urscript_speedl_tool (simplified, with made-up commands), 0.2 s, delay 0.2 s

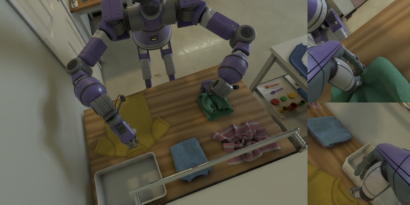R -183 740 242, 0 100 0, 62 0 -78, 26, tips 15 26 124, 21 68 126, 4 67 126, -12 68 121. L 220 857 531, 2 100 -3, 28 -4 -96, 0, tips 14 -45 121, 27 -51 124, 3 -57 125, -12 -51 122. Base. Camera 872, -10 86 50, 99 11 0

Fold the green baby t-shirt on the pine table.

right: speedl(in_tool([0.000, 0.000, 0.000, 0.00, 0.00, 0.00]), a=5)
right: rq_move(185)
right: set_thumb([0.000, 0.000, 0.000])
right: set_index([0.000, 0.000, 0.000])
right: set_middle([0.000, 0.000, 0.000])
right: set_ring([0.000, 0.000, 0.000])
left: speedl(in_tool([-0.001, 0.026, -0.081, -0.18, -0.04, 0.00]), a=5)
left: rq_move(255)
left: set_thumb([0.000, 0.000, 0.000])
left: set_index([-0.001, 0.005, 0.002])
left: set_middle([0.000, 0.000, 0.000])
left: set_ring([0.000, 0.000, 0.000])
set_base([0.000, 0.000, 0.00])
